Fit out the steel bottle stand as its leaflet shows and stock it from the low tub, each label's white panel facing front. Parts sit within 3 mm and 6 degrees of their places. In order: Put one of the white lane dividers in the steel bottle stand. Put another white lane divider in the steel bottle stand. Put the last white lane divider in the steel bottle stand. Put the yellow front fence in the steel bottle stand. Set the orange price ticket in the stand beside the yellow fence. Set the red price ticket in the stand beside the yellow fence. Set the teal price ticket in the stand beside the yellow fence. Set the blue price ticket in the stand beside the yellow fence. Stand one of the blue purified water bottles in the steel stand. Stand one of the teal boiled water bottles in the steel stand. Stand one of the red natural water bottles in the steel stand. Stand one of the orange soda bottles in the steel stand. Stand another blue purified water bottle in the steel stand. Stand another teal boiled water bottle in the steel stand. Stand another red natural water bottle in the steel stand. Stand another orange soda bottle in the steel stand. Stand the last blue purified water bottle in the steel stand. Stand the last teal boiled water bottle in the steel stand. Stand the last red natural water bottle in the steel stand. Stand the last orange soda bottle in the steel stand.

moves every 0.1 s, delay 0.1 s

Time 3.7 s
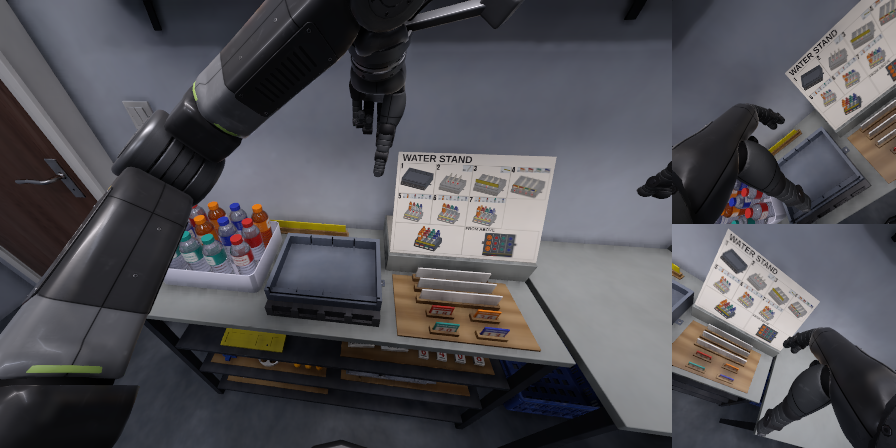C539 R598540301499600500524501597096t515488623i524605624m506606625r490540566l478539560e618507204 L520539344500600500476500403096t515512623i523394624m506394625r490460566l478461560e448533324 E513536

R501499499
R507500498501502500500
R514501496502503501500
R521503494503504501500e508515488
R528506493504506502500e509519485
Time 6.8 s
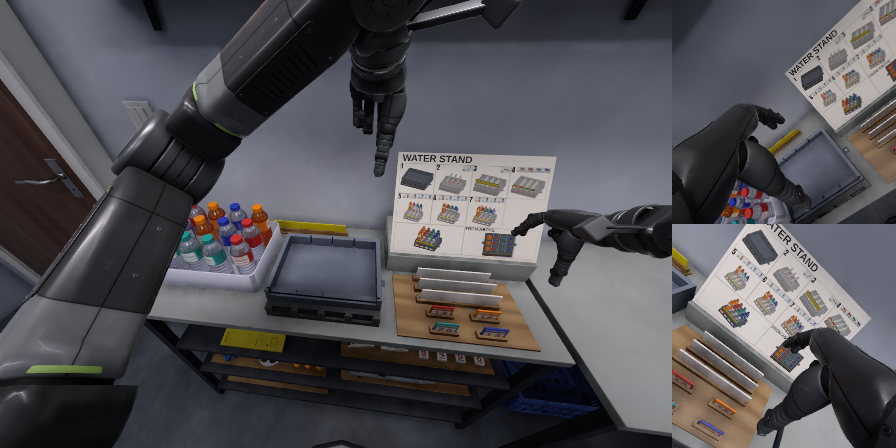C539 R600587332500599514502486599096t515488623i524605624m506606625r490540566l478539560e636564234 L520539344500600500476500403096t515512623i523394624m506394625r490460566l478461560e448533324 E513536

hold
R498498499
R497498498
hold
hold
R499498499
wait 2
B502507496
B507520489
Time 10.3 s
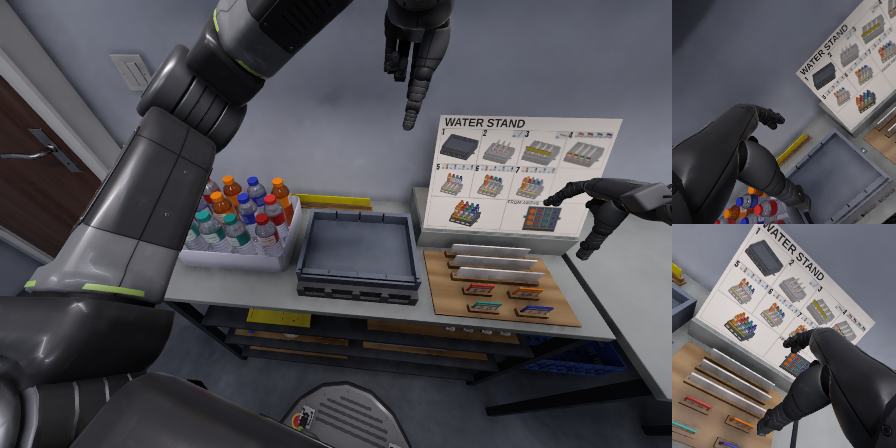C548 R608584324501599514511486598096t515488623i524605624m506606625r490540566l478539560e635561223 L530537343500600500468500405096t515512623i523394624m506394625r490460566l478461560e456530330 E519545

hold
hold
R498510500t500503501i500494501m500497500 L489504499500501500500t500497501i501506501m500503500e487500501
R497522502t500508501i500489501m500492500 L478510499t500492501i501511501m500508500e470499501
R496535503t500512501i500486501m500488500 L465517499500502500500t500488501i500514501m500512500e453500500
R496542504t500511500i500488500m500488500 L457521499500503500500t500489500i500512500m500512500e442499496
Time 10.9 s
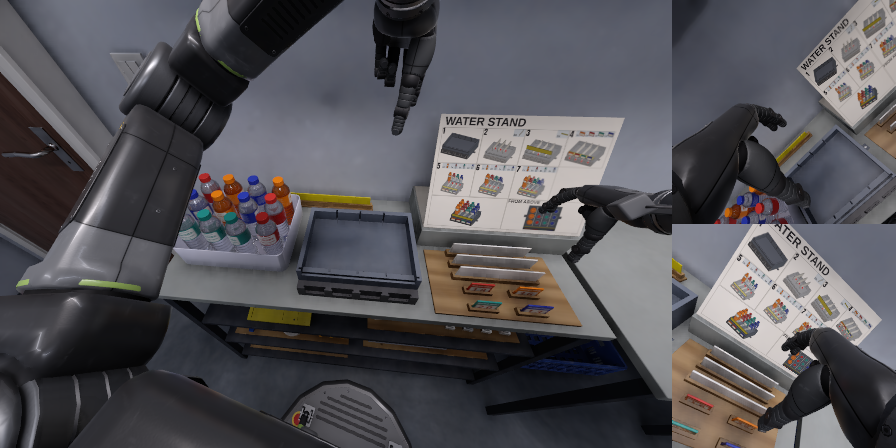C548 R608592324501599514511486599086t515496624i524594626m506599625r490540566l478539560e635563223 L523540343499600500466500406086t515504624i524405626m506401625r490460566l478461560e446530330 E519545

R496547504t500511500i500489500m500488500 L451525498500504500500t500489500i500511500m500512500e434498490
R496549504t500513500i500489500m500488500 L448526498500504499500t500487500i500511500m500512500e436508488
R496547503t500514500i500489500m500488500 L447528498499504499500t500486500i500512500m500512500e441522488
R497541503t500512500i500489500m500488500 L448527498499504500500t500488500i500512500m500512500e445528486
R497536503t500511500i500488500m500488500 L448528498500504501500t500489500i500512500m500512500e446526480
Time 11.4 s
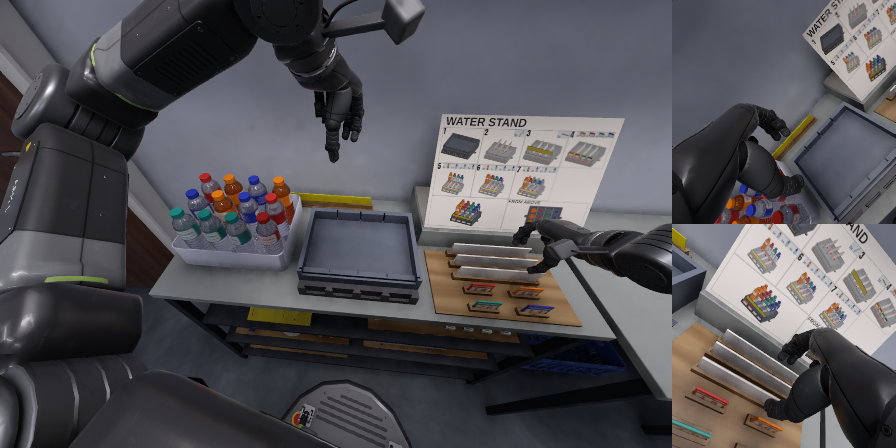C548 R607616326501599513510487599049t515514624i524577626m506580625r490540566l478539560e635571223 L498554342500600500460500409049t515486624i524424626m506420625r490460566l478461560e415537324 E519545

R498529502t500510500i500488500m500488500 L449526498500504500500t500490500i500513500m500512500e446525474
R498525501t500509500i500489500m500488500 L448528498499504500500t500491500i500506500m500512500
R499517501t500510500i500494500m500493500 L448526498500504500500t500490500i500506500m500507500
R499509501t500508500i500496500m500495500 L450526498500504500500t500492500m500505500
R499503500t500504500m500497500 L451526498500504500500t500496500i500503500m500503500
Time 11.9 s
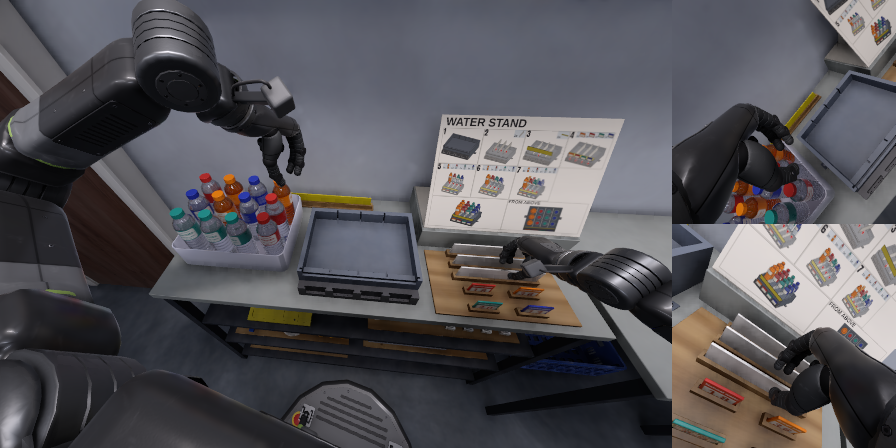C548 R607628328501599514510486599019t515529624i524563626m506565625r490540566l478539560e634575224 L470570342500600500453500412020t515471624i524437626m506436625r490460566l478461560e389550307 E519545

Rt500501499i500498499m500498499 L457523498500503500500t500498499i500503499m500502499
Rt501509497i499495498m500494498r500501498l501501498 L462520499500503500500t501490497i499506498m500506498r500500498l501500498
Rt500501500i500501500m500499500r500501500l501500500 L468516499t500498500i500502500m500501500r500500499l501500499
L474513500500502500500t500493498i499503499m500503499r500500498l501500498
Rr500500501l500500501 L485508500t501489497i499505499m500505498r500500497l500500497
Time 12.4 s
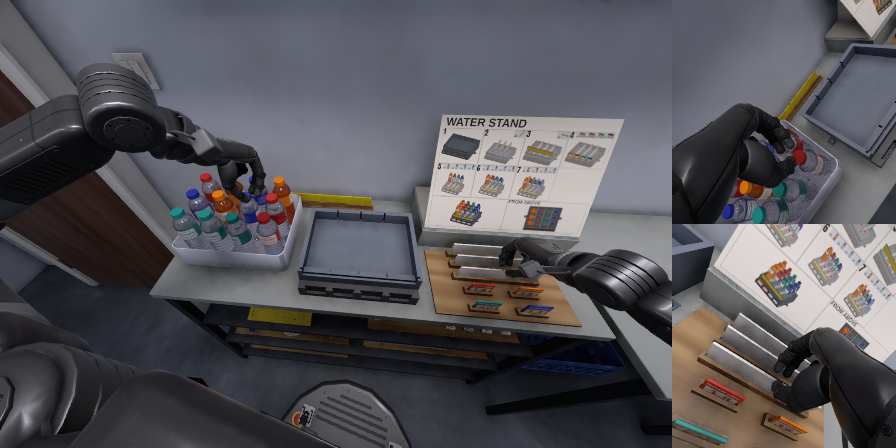C548 R607628328501599514510486598014t515532624i523562625m506561625r490541566l479539559e634575225 L455579341500600500449500414011t516465623i523441625m506439625r490460565l479461559e375554287 E519545

Ri500501500 Lt499503501i500497501m500498501r500500501l500500501
Li501495501
L501499500t499510503r500500502l500500502
Lr500500501l500500501
hold
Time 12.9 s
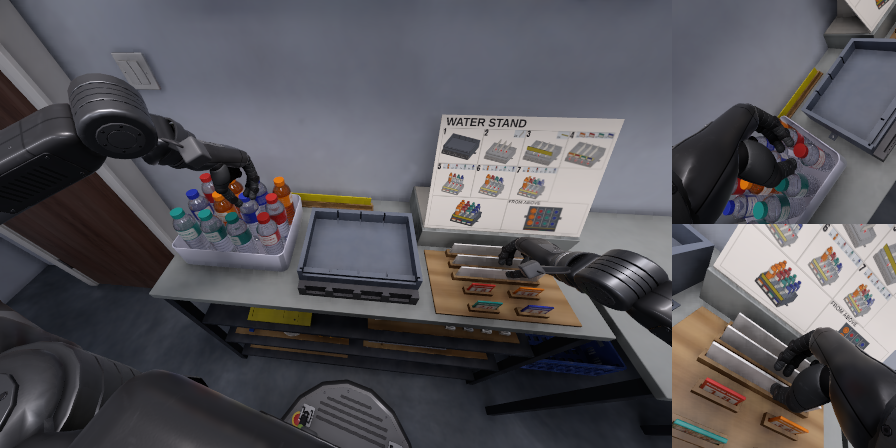C548 R606628328501599514511486598016t515531624i523562625m506562625r490540566l479539560e634575225 L453580341500600500449500414016t515469625i524438625m506438625r490460566l479461560e374554285 E519545

hold
R501500500
hold
hold
L500498500
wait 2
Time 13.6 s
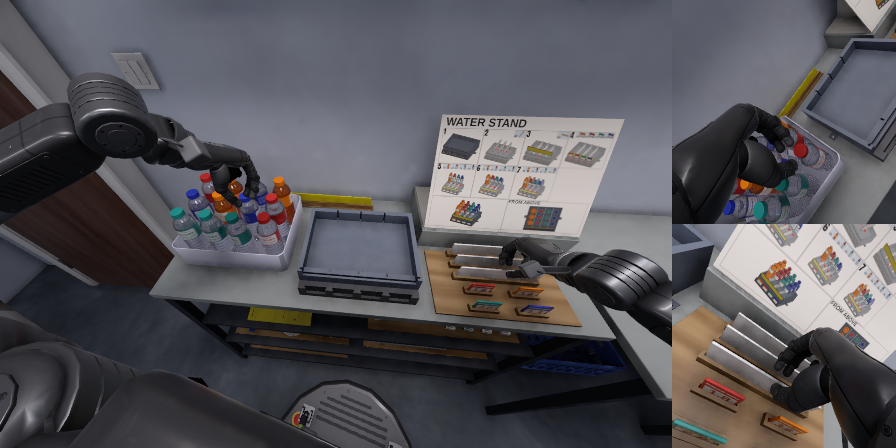C548 R607628328501599514510486598016t515531624i523562625m506562625r490540566l479539560e634575225 L453579341500600500449500414016t515469625i524438625m506438625r490460566l479461560e374554285 E519545

R501506502500500499500
R501514503
R501518504
R501517503t500503500i500498500m500497500
R501510502t500505500i500496500m500495500
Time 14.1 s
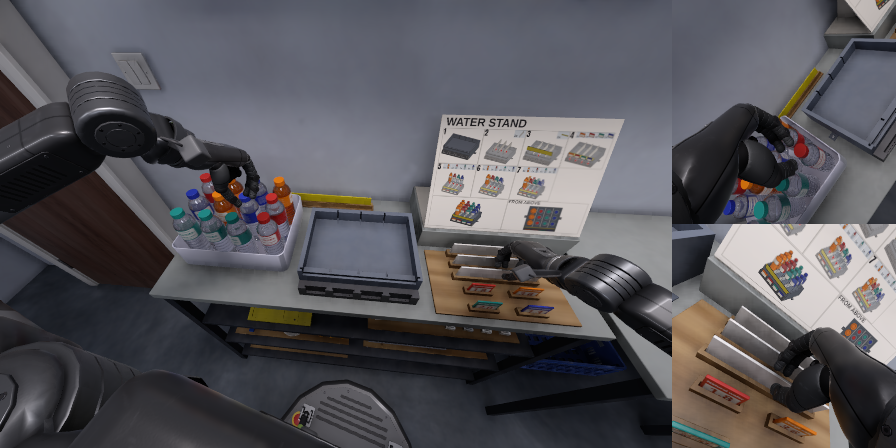C548 R607635329502599514510486599014t515532624i523562625m506561625r490540566l479539560e633578226 L453579341500600500449500414016t515469625i524438625m506438625r490460566l479461560e374554285 E519545

Ri500496500
Rt500504500i500495500m500495500
Rt500504500i500495500m500495500
Rt500504500i500495500m500495500
Rt500504500i500495500m500495500
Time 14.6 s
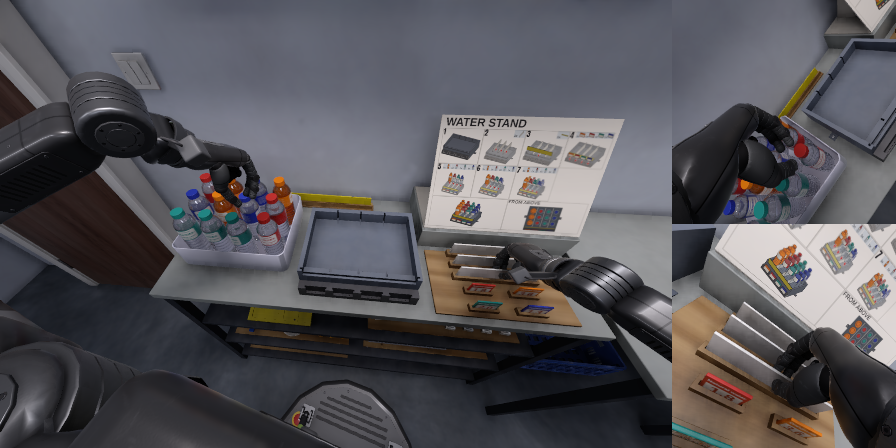C548 R607635329502599514510486598002t515537625i524555626m506554626r490540566l479539560e633579226 L453579341500600500449500414016t515469625i524438625m506438625r490460566l479461560e374554285 E519545

Rt500501499i500499499m500499499
Rt500506498i499498499m500498498r500500499l500500499
Rt501511496i499497498m500496497r500500497l500500497
R500499500t501512496m500495498l501500497
R500495500i499496498m500494497r500500497
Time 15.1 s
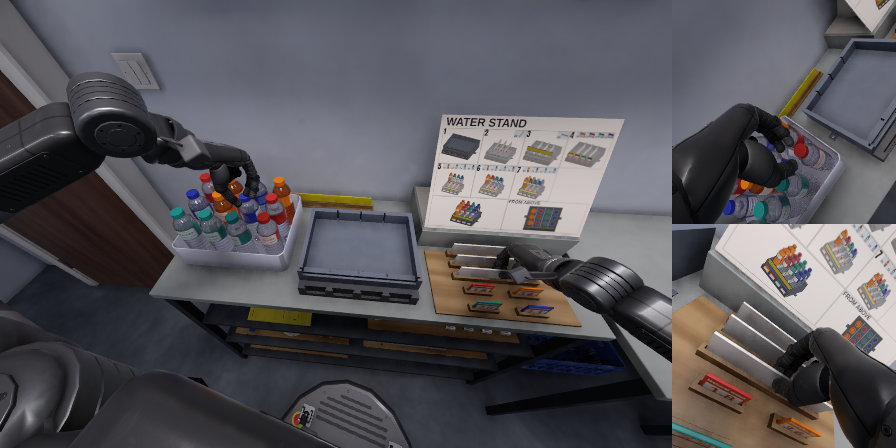C548 R607636329502599514510486599000t515539624i523554625m506554625r490540564l479539557e633579226 L453579341500600500449500414016t515469625i524438625m506438625r490460566l479461560e374554285 E519545

R500490500i499495498r500500497l501501498
R500486500m499494497l501501498
R500485499r500500497l500500498
R500480499i499496499r500500497l500500498
R498474500
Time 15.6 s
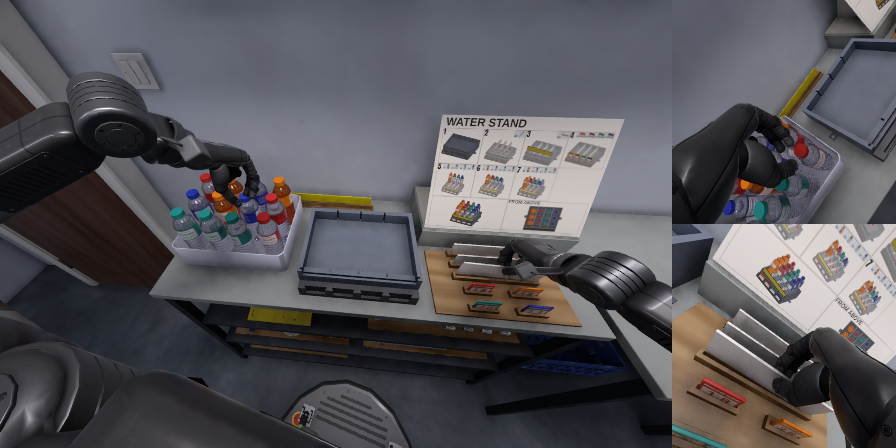C548 R607628329502599514510486598000t515539624i523554625m506553625r490540559l479540554e633576226 L453579341500600500449500414016t515469625i524438625m506438625r490460566l479461560e374554285 E519545

R491466501r500501497l500501498
R480463502500498500500
R464470504500492500500
R453481505500484500500i499495498r500501499l500501499e497497521
R445488506499478500500
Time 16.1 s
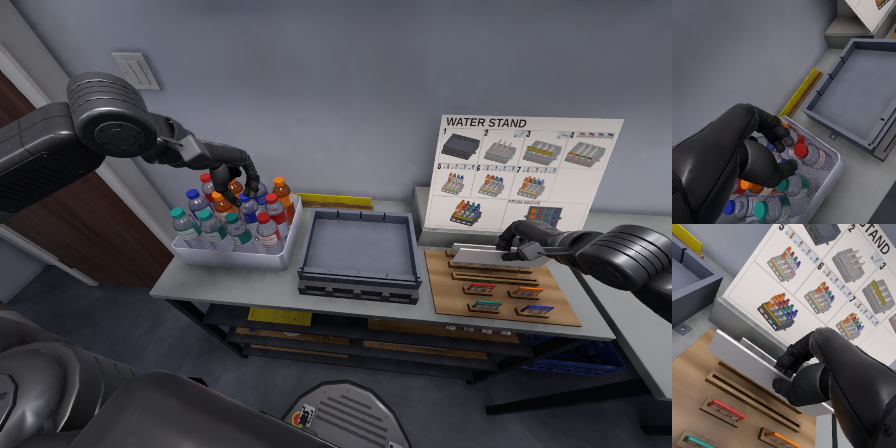C548 R591614331500599514496486599000t515539624i523554625m506553625r490541557l478541552e633573231 L453579341500600500449500414016t515469625i524438625m506438625r490460566l479461560e374554285 E519545

R445490506499475500500
R445490506500473500500r499501499
R445491507500473501500
R445493509500473501500
R445495511499473500500 L501500499
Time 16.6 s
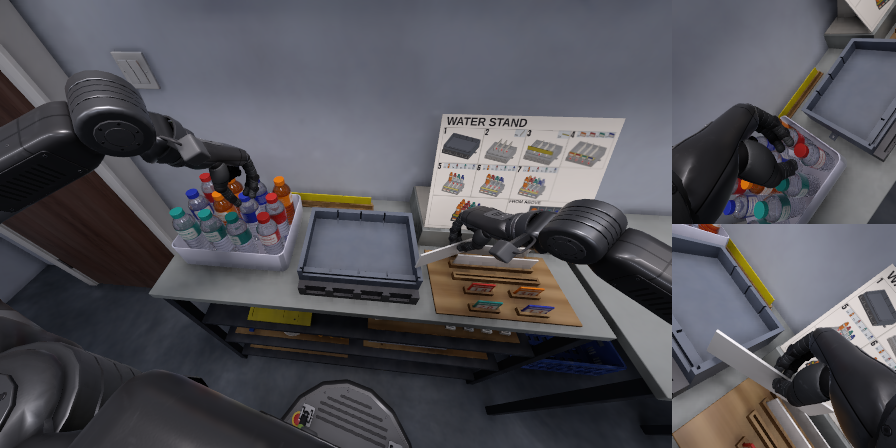C548 R566610334495599512456487589000t515539624i523554625m506553625r490542556l478542551e628575247 L453579341500600500449500414016t515469625i524438625m506438625r490460566l479461560e374554285 E519545

R445497514500473500500e478500542
R446499515500473500500
R447500516500473500500
R447501516500473500500
R446500517500473500500
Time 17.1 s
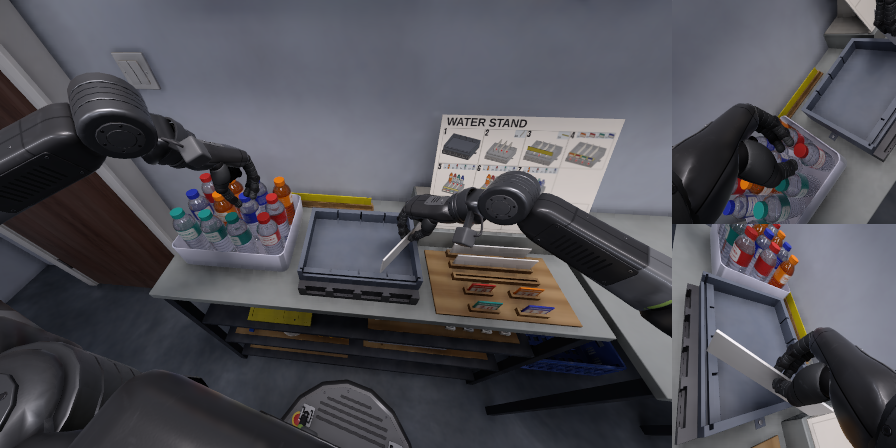C548 R538611342491599507420488559000t515539624i523554625m506553625r489542556l478542551e614576269 L453580341500600500449500414016t515469625i524438625m506438625r490460566l479461560e374554285 E519545

R447500517500473500500
R448500517500473500500
R451501515500475500500
R455501513500479501500
R460501512501483501500
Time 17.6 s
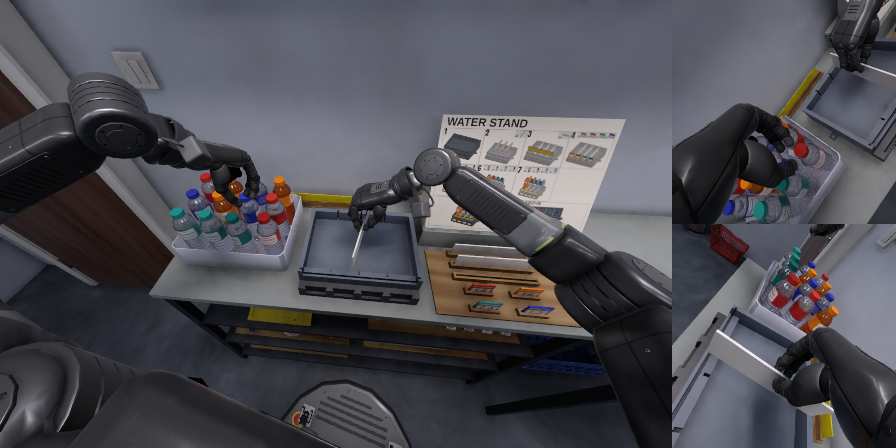C548 R512612350488599501403488519000t515539624i523554625m506553625r489542556l478542551e589577287 L453580341500600500449500414016t515469625i524438625m506438625r490460566l479461560e374554284 E519545

R468502510501490500500e463494516
R474505507
R482506505
R487505503
R494502501
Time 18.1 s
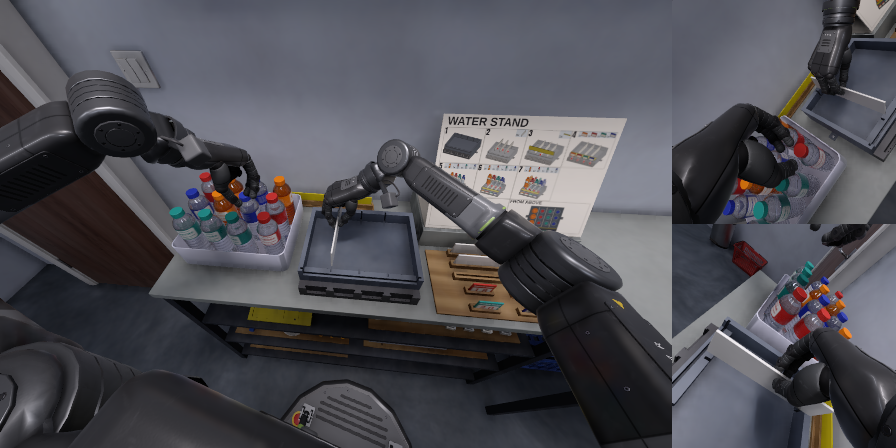C548 R499614354489599501401488510000t515539624i523554625m506553625r489542556l478542551e575575293 L454579341500600500449500414016t515469625i524438625m506438625r490460566l479461560e375554285 E519545

hold
hold
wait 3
R501498498
hold
hold
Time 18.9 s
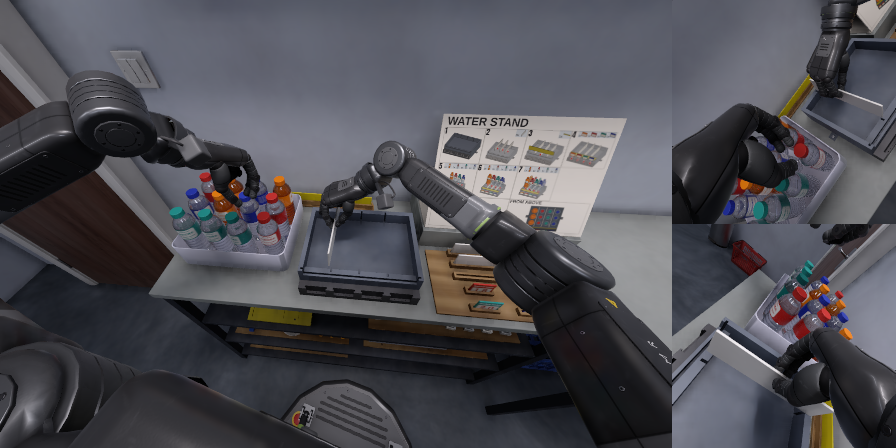C548 R499614354488599501401488510000t515539624i523554625m506553625r489542556l478542551e575576293 L454579341500600500449500414016t515469625i524438625m506438625r490460566l479461560e375554285 E519545

hold
R500500500500498499500
R500501500500496498500e492493503
hold
R500499499
R501499499
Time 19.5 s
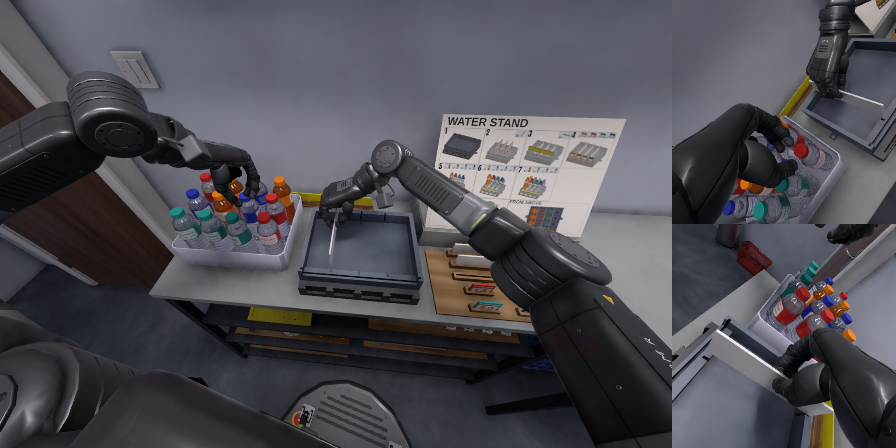C548 R499615355490600501401490507000t515539624i523554625m506553625r489542556l478542551e573574293 L454579341500600500449500414016t515469625i524438625m506438625r490460566l479461560e375554285 E519545

hold
hold
R501500499
R501502500500499500500e499496501
R501503500e499494501
R501502499e500494501
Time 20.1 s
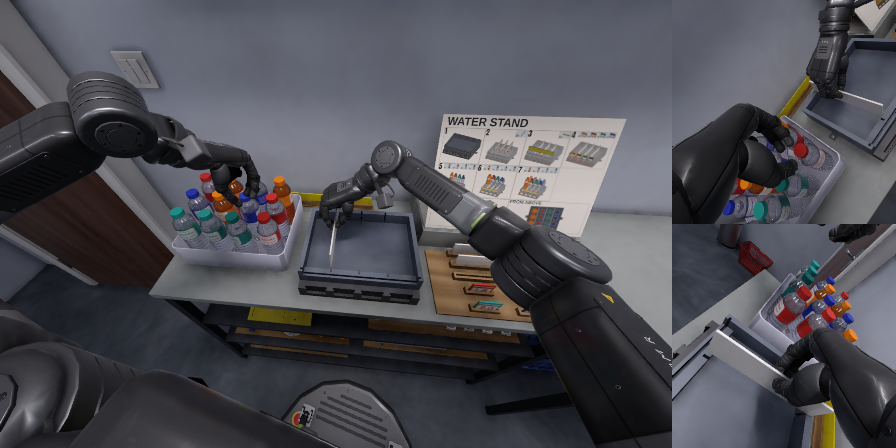C548 R499616355490600500401490506000t515539624i523554625m506553625r489542556l478542551e573573294 L454579341500600500449500414016t515469625i524438625m506438625r490460566l479461560e375554285 E519545

R500501499e500496500
R500501499e499496501
R500500499e501494500
R501500498e502494500
R502501498e501497500
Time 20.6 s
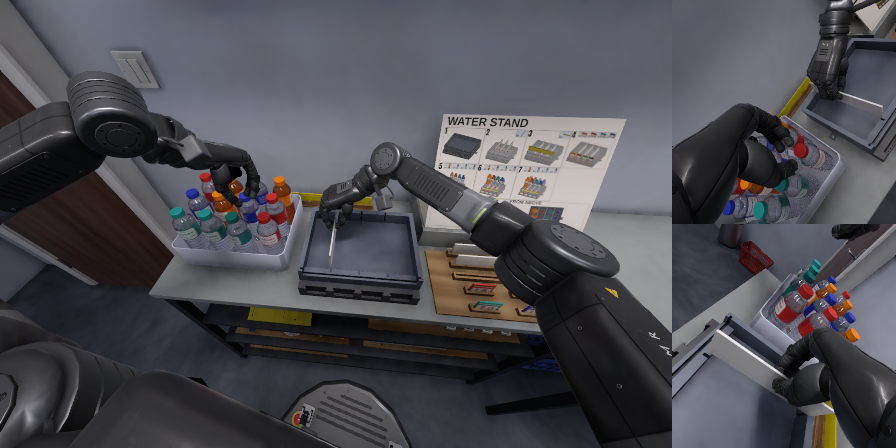C548 R499617355490600500401490506000t515539624i523554625m506553625r489542556l478542551e574571294 L454579341500600500449500414016t515469625i524438625m506438625r490460566l479461560e375554285 E519545

R501502499e500498499
hold
hold
hold
R500503498
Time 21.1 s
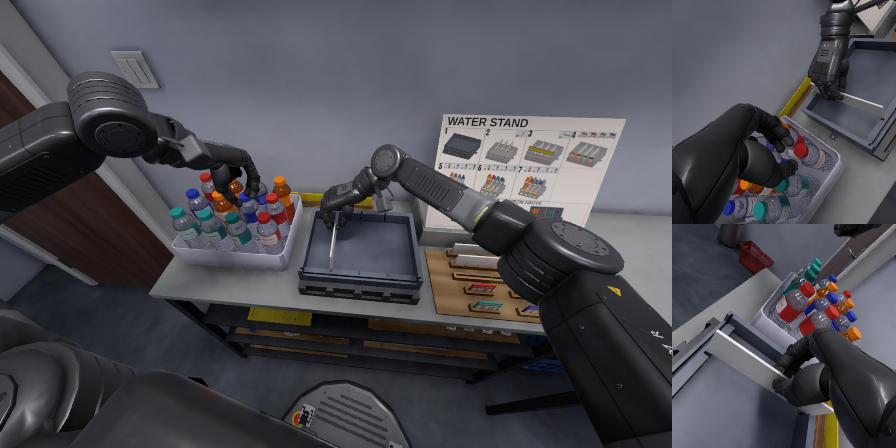C548 R499618355490600500401490506000t515539624i523554625m506553625r489542556l478542551e574570294 L454579341500600500449500414016t515469625i524438625m506438625r490460566l479461560e375554285 E519545

R500507498
R500509499
R500508499
R501508499
R501508498
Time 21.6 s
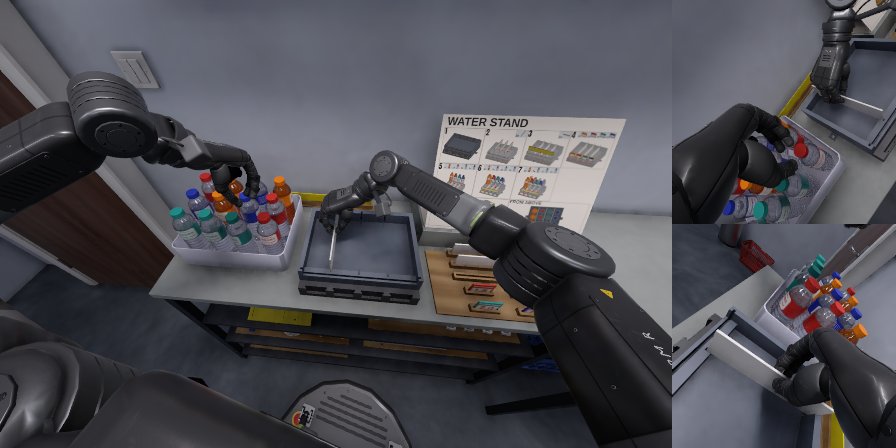C548 R499623355490600500401490506000t515539624i523554625m506553625r489542556l478542551e573573294 L454579341500600500449500414016t515469625i524438625m506438625r490460566l479461560e375554285 E519545

R501507499
R500507499501500500500
hold
hold
Rt500511496m500496498
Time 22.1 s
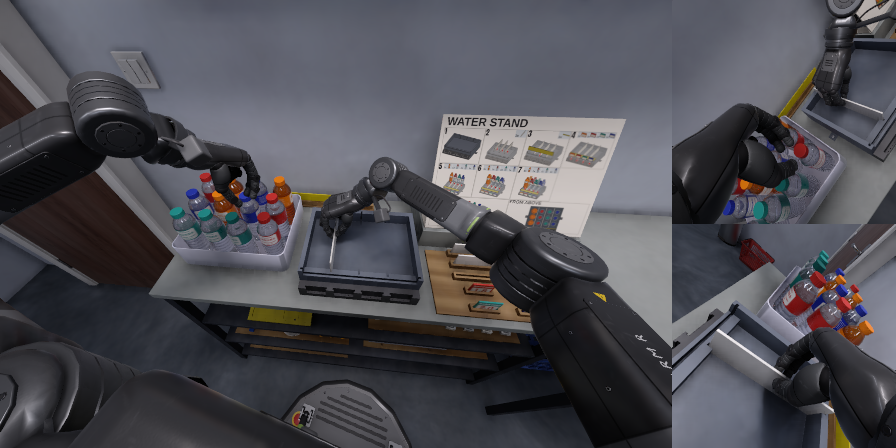C548 R499625355490600501401490506000t515539624i523554625m506553625r489542556l478542551e572574294 L454579341500600500449500414016t515469625i524438625m506438625r490460566l479461560e375554285 E519545

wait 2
R501501499t500505498i500498499m500498499
Rt501500500i500499500m499500500
Rt500499500i500501500m500501500
Rt500498500i500502500m500502500
Rt500498500i500503500m500502500
Rt500497500i500503500m500503500
Rt500496500i500504500m500506500r500500503l500499501
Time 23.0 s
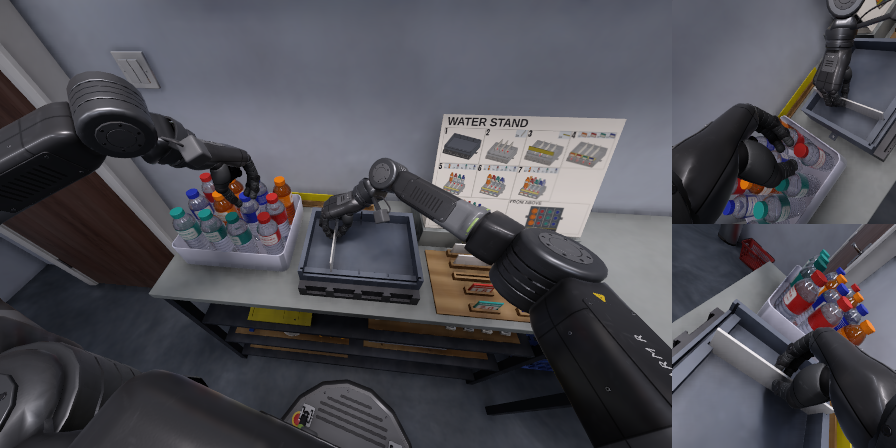C548 R499626355490600501401490506006t515536624i524557625m506556625r489542556l478542551e572575293 L454579341500600500449500414016t515469625i524438625m506438625r490460566l479461560e375554285 E519545

Ri500504500r500499504l501497503
Rr501497504l501498505
Rr500499505l501499503
R501493499r500499505l500500502
R501483498l500500502
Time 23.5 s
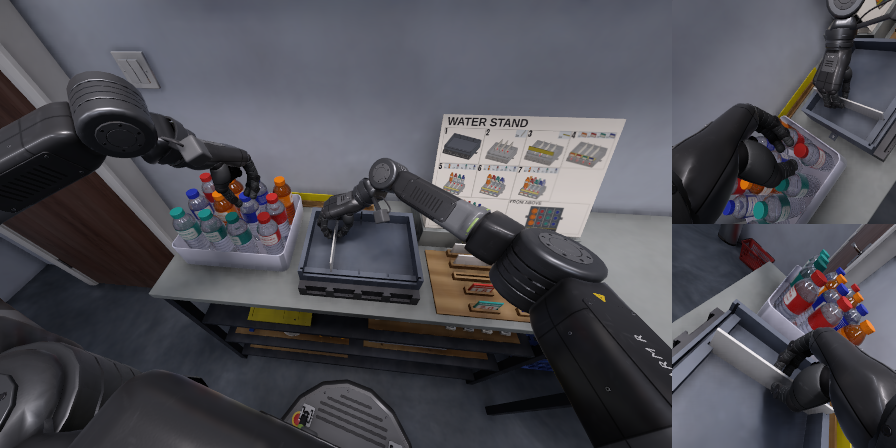C548 R499625355490600501401490506014t515533624i524561625m506561625r490540563l479539556e573574293 L454579341500600500449500414016t515469625i524438625m506438625r490460566l479461560e375554285 E519545

R508475497500503500500
R521472494500508500500r500500502e530483495
R537477491500515500500l501500502e549483487
R550487487500522501500e561487478
R557497485500526501500e563490470
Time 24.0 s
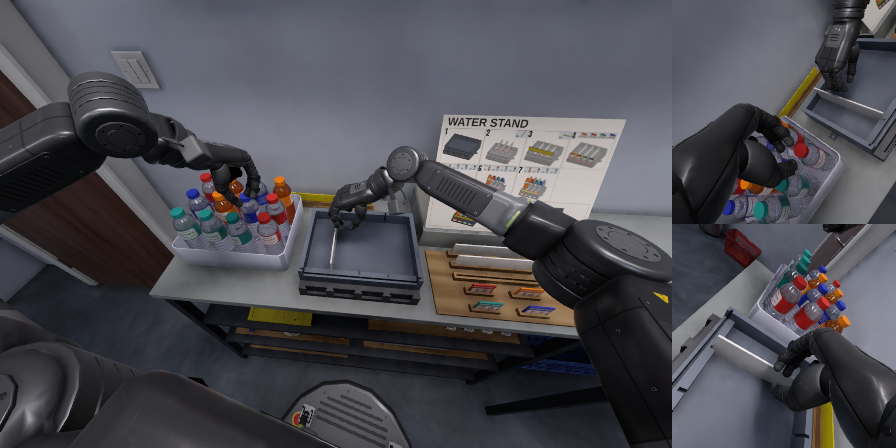C548 R512615352491600503404490525014t515533624i524561625m506561625r490540566l479539559e591567288 L454579341500600500449500414016t515469625i524438625m506438625r490460566l479461560e375554285 E519545

R558498484500527501500l500500501e559488465
R557498484500527501500e551485464
R557498485500528501500 L499499499
R558498485500528501500
R559499485500528501500
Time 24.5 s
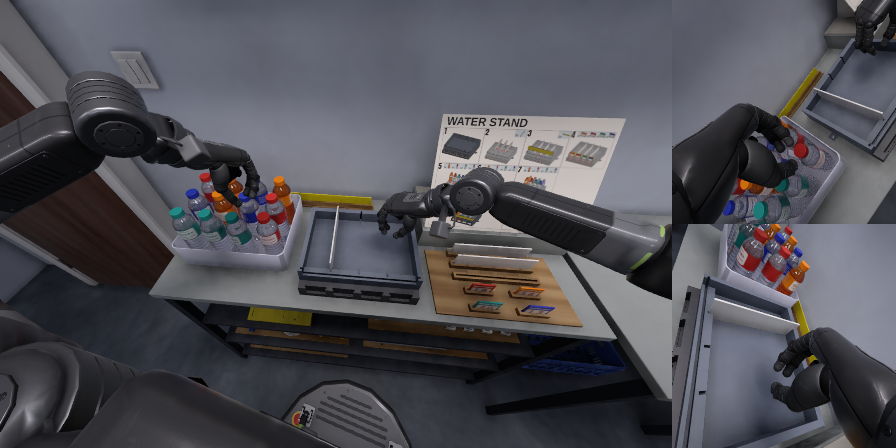C548 R541614345492599508426488567014t515533624i524561625m506561625r490540566l479539560e617561269 L453579341501600500449500414016t515469625i524438625m506438625r490460566l479461560e374554284 E519545

R559501486500528501500t500499500i500501500m500501500
R558503488500528501500
R559507490500528500500
R558510493501528500500e517504467
R557513495501528500500e513505471
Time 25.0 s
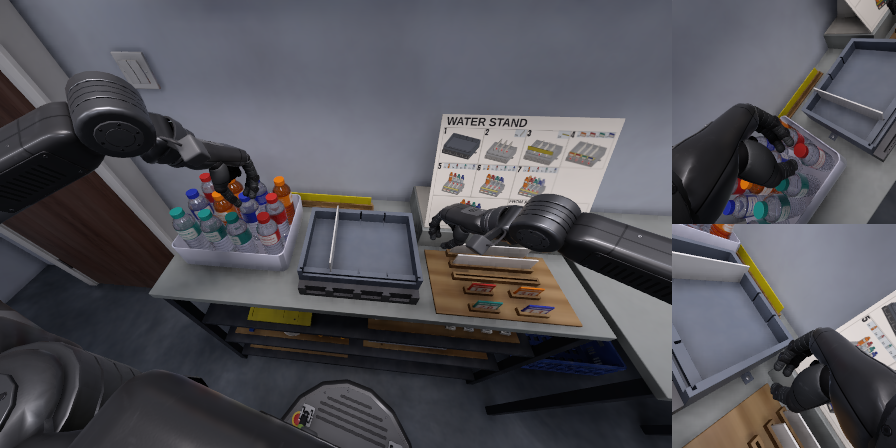C548 R573617340496599513471486595016t515532624i524562625m506562625r490540566l479539560e629561250 L453579341500600500449500414016t515469625i524438625m506438625r490460566l479461560e374554285 E519545

R557515496500528500500
R555515496500526500500
R551515497500523500500
R545512497501517500500
R539511498501509500500
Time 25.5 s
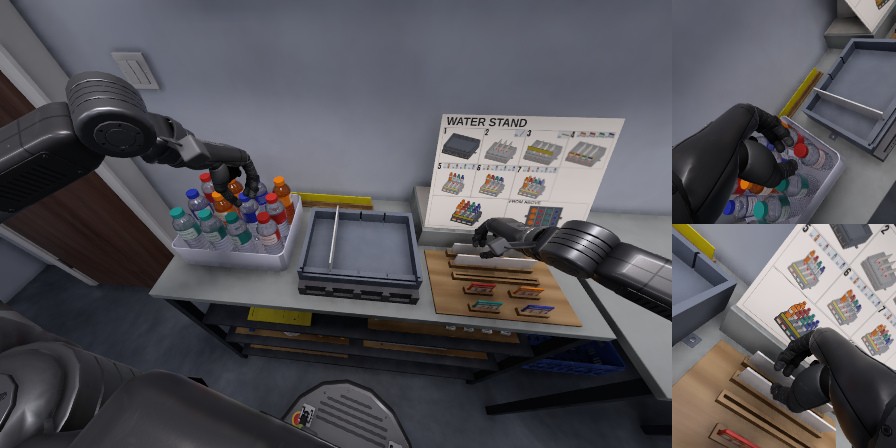C548 R599625338501599514509486599016t515532624i524562625m506562625r490540566l479539560e633565239 L453579341500600500449500414016t515469625i524438625m506438625r490460566l479461560e374554285 E519545

R533509498
R525507499
R517504499
R508501499
hold
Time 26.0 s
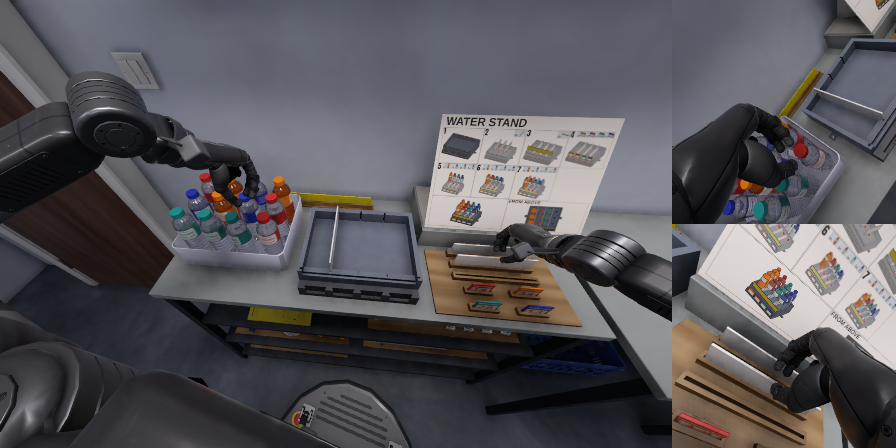C548 R608628338501599515510485598016t515532624i524562625m506562625r490540566l479539560e634566235 L453579341500600500449500414016t515469625i524438625m506438625r490460566l479461560e374554285 E519545

R500499500
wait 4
R499500500
hold
hold
hold
R501506501499501500500e499499504
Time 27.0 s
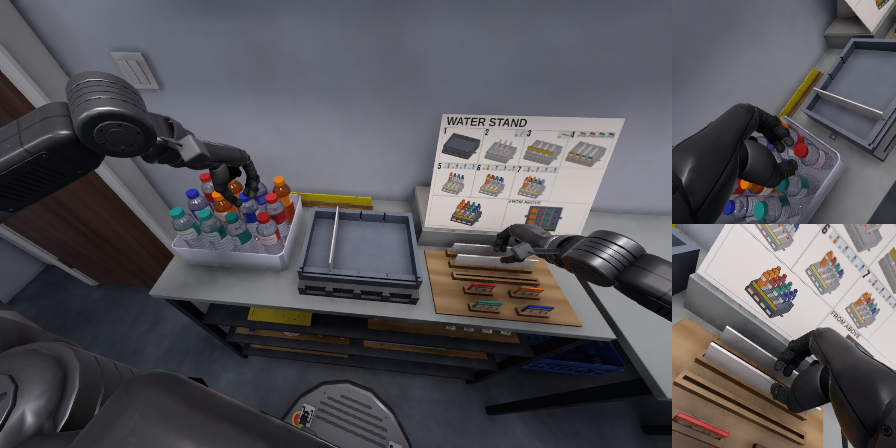C548 R608628338501599515510485598016t515532624i524562625m506562625r490540566l479539560e634566235 L453579341500600500449500414016t515469625i524438625m506438625r490460566l479461560e374554285 E519545

R501513501e498502506
R500518502
R500517501t500502500i500498500m500498500
R501510501t500504500i500496500m500495500
R501503500i500496500
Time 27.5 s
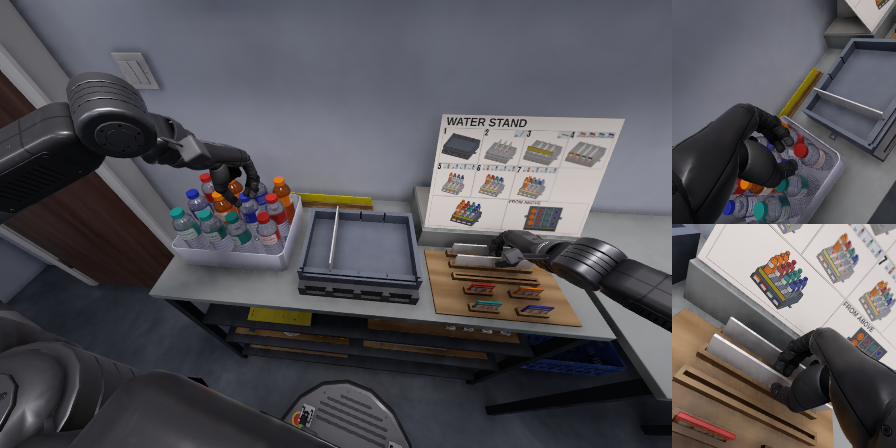C548 R608635339501599514511486598012t515533624i524560625m506560625r490540566l479539560e633568237 L453579341500600500449500414016t515469625i524438625m506438625r490460566l479461560e374554285 E519545

Rt500504500i500495500m500495500
Rt500503500i500495500m500495500
Rt500503500i500495500m500495500
Rt500503500i500495500m500495500
Rt500501500i500499500m500499500
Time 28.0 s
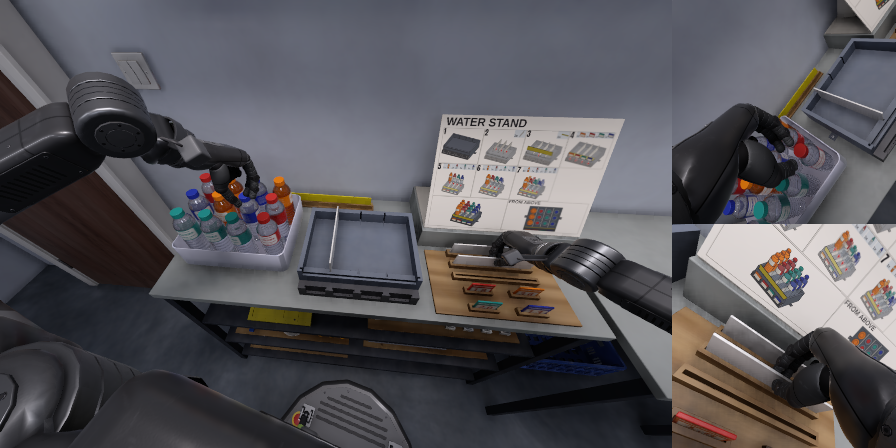C548 R608635339501599514511486598002t515537624i524554626m506553626r490540566l479539560e633568238 L453579341500600500449500414016t515469625i524438625m506438625r490460566l479461560e374554285 E519545

Rt500505498i499499499m500498498r500500499l500500499
Rt501510496i499497498m500497497r500500497l501500497
R500499500t501511496i499496498m499496497
R500495500i499495498m499495498r500500497l501501497
R500490500r500500497l501501497
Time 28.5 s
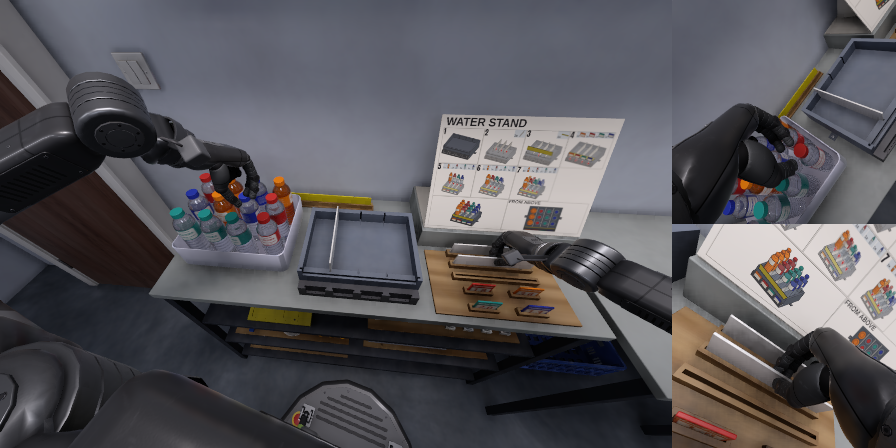C548 R608634339501599514511486598000t515539624i524553625m506553625r490540563l479540556e633568237 L453579341500600500449500414016t515469625i524438625m506438625r490460566l479461560e374554285 E519545

R500486500
R500484500r500500497l500500498
R500479499
R498473499r500501497l500500498
R489465499500499500500
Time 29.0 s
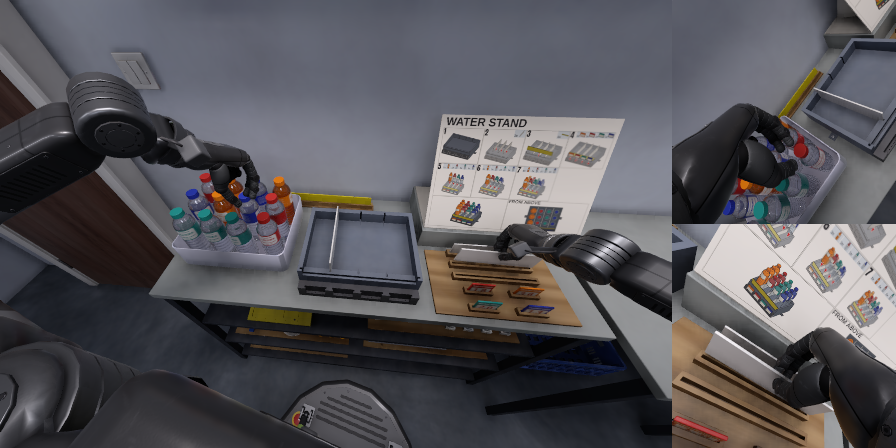C548 R608624339501599514511486598000t515538624i523553625m506553625r490540559l479540553e634565236 L453579341500600500449500414016t515469625i524438625m506438625r490460566l479461560e374554285 E519545

R476463497500496500500
R460469496500486499500r500501498l500501499e500487505
R449481494499475500500e498488510
R442488494499468500500e497490513
R442489494499467500500
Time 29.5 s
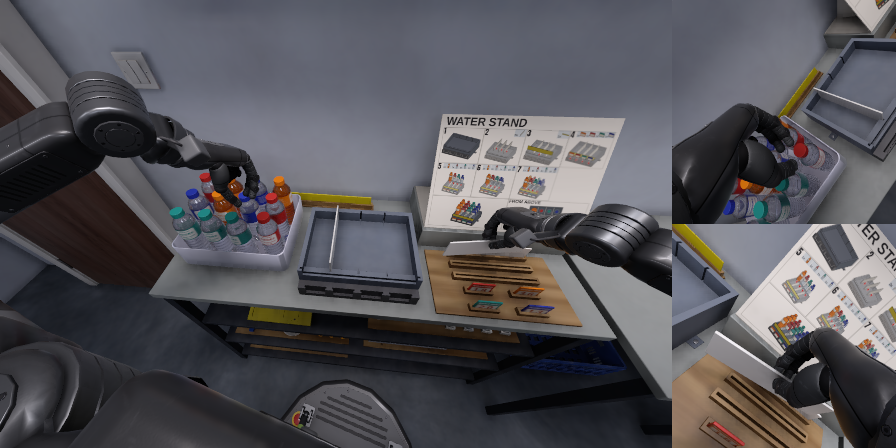C548 R588613337498599513482487597000t515538624i523553625m506553625r490541557l478541552e633559239 L453579341500600500449500414016t515469625i524438625m506438625r490460566l479461560e374554285 E519545

R441490495500466500500r499501499l500501499
R441491498500466501500
R443494504500467501500
R443496510499467500500
R443499517499467500500
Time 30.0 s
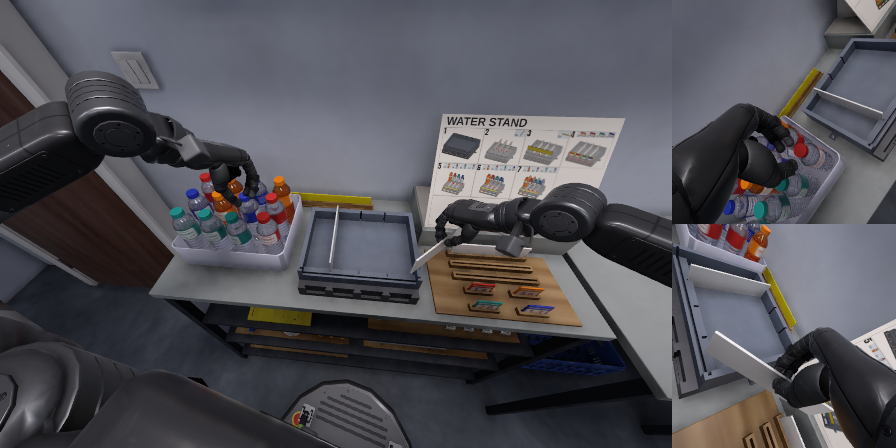C548 R555609338492599508427488567000t515538624i523553625m506553625r490542556l478542551e627559255 L453579341500600500449500414016t515469625i524438625m506438625r490460566l479461560e374554285 E519545

R444500521500467500500e463511553
R446501522500468500500e457512551
R448501521500469500500e451513549
R453501519500471501500e448512544
R458502517501475501500e449509537
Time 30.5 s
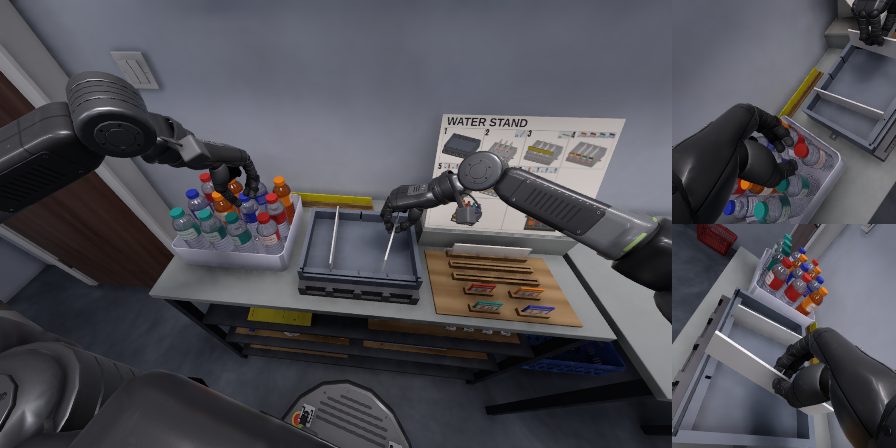C548 R531611348489599502404488525000t515538624i523553625m506553625r490542556l478542551e605565280 L453579341500600500449500414016t515469625i524438625m506438625r490460566l479461560e374554284 E519545

R465503513501485500500
R472506509501494500500
R480506506
R487505504501500500500
R493502501
